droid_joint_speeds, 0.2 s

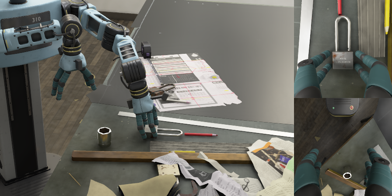R joints 100 12 -85 81 99 -99 -21, 475 4 140, 0 0 -100, 0 100 0, 112, tips 19 -66 131, 19 66 131, -19 66 131, -19 -66 131. L joints 83 8 -76 36 -120 88 -14, 668 184 23, 17 20 -96, 77 -64 0, 58, tips 19 37 131, 19 -37 131, -19 -37 131, -19 37 131. Torso joints 574. Camera 1807 -663 889, -71 52 -47, 58 81 2

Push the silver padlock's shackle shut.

[0.00, 0.00, 0.00, 0.00, 0.00, 0.00, 0.00, 0.00, 0.000, 0.000, 0.000, 0.000, 0.000, 0.000, 0.000, 0.000, 0.000, 0.000, 0.000, 0.000, 0.00, 0.00, 0.00, 0.00, 0.00, 0.00, 0.00, 0.57, 0.000, -0.015, 0.000, 0.000, 0.014, 0.000, 0.000, 0.014, 0.000, 0.000, -0.014, 0.000, 0.000]
